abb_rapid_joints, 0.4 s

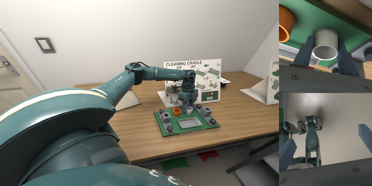R joints -4 124 31 113 131 -97 36, 329 -319 321, 0 0 -100, 0 -100 0, 110. L joints 86 32 -96 62 -67 76 -79, 568 169 44, -10 -37 -92, 96 -26 0, 39. Torso joints 325. Base. Head 49 37. Camera 86 66 467, 52 61 -60, 76 -65 0
T_ROB_R: MoveAbsJ [-4.0,124.1,30.5,112.6,131.2,-96.7,35.8], vmax, fine, tool0;
T_ROB_R: g_MoveTo 110.0;
T_ROB_L: MoveAbsJ [86.1,32.4,-95.8,62.5,-66.8,76.3,-79.5], vmax, fine, tool0;
T_ROB_L: g_MoveTo 39.3;
Set_torso [325.2];
Set_base [0.0,0.0,0.0];
Set_head [49.4,37.2];

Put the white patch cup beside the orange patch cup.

T_ROB_R: MoveAbsJ [-3.9,124.0,30.5,112.6,131.2,-96.8,35.8], vmax, fine, tool0;
T_ROB_L: MoveAbsJ [86.8,32.6,-95.8,63.3,-66.8,76.7,-78.6], vmax, fine, tool0;
T_ROB_L: g_MoveTo 35.6;
Set_base [0.1,0.0,0.0];
